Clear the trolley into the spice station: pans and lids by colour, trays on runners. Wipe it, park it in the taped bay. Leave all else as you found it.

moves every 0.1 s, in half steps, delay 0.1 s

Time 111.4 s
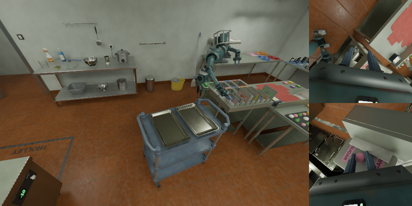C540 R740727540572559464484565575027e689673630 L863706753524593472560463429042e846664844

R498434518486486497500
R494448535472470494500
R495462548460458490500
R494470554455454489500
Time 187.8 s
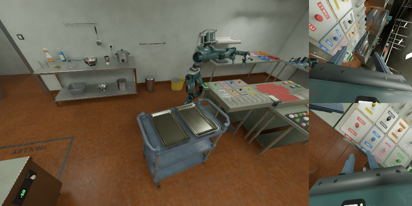C540 R799682693524591465453479414037e727642667 L828672678456544421479410462077e812658784

B453463498
B453463499
B455464499
B457467499
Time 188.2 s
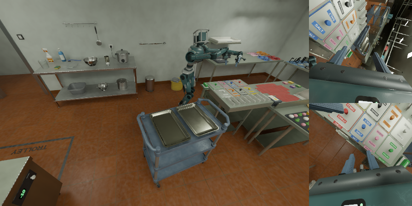C540 R775682693524591465452479415037e706642667 L804672678456544421479410462077e792658784

B459468499
B462470499
B465473499
B468475500
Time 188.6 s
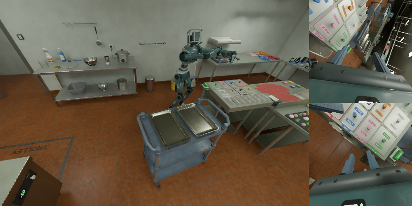C540 R752682693524591465452479415037e682642668 L781672678456544422479410462077e769658784

B472478500
B476481499
B479484499
B483486500
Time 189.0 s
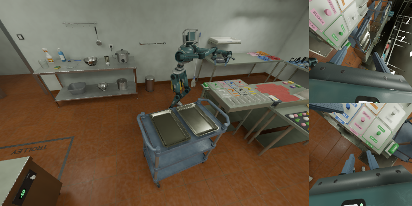C540 R735682693523591465452479415037e663642668 L765672678456544422479410462077e750658785

B488490500
B492494500
B496497500
B501498497
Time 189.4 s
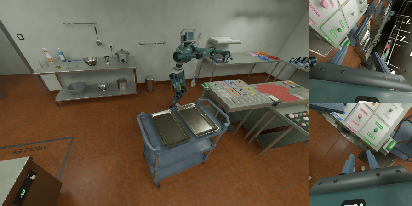C540 R730682693523591465452479415037e658642668 L759672679456544422479410462077e745658785

B507495492
B514490485
B520485478
B526480470
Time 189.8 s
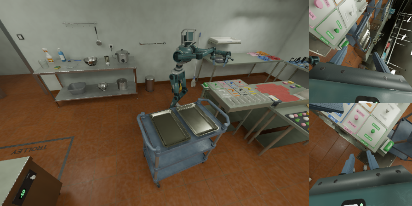C540 R729682685522591464449479416037e657642664 L758672670453543423477410463077e746658778

B531476464
B535473460
B539470456
B542466451
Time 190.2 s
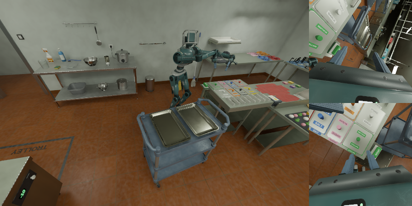C540 R723682655518591462440479423037e649642644 L750672637445544429473410466077e751658748

B545463446
B547462444
B548462444
B549462444
